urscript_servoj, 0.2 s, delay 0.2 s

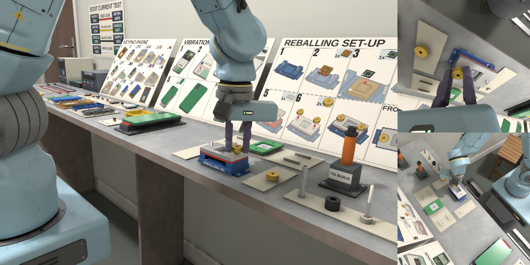R joints 54 23 30 125 -31 43 -62, 402 -191 55, -1 0 -100, -66 75 0, 20. Torso joints 412. Camera -29 -548 237, 66 70 -27, 73 -69 2
servoj([0.9409, 0.3972, 0.5321, 2.1812, -0.5367, 0.7512, -1.0835])
rq_move(182)
set_torso([0.412])

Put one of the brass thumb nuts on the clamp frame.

servoj([0.7355, 0.3755, 0.3000, 2.1601, -0.3805, 0.7258, -0.3246])
rq_move(255)
